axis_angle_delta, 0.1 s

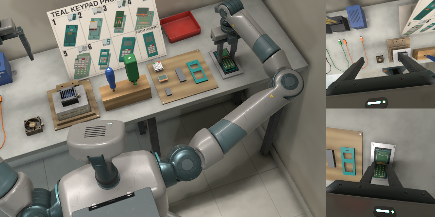R 503 -580 37, 0 0 -100, -3 -100 0, 42. L 581 212 263, 0 0 -100, 0 -100 0, 128. Base. Camera -477 -65 1286, 55 -13 -83, -31 -95 -6

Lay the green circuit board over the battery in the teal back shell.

right position: 0.0 -0.2 -0.1; rotation: -0.20 -0.19 0.96 1.9; gripper: 3.8
left position: 0.0 0.0 0.0; rotation: -0.80 -0.60 0.00 0.1
base: 0.0 0.0 0.0
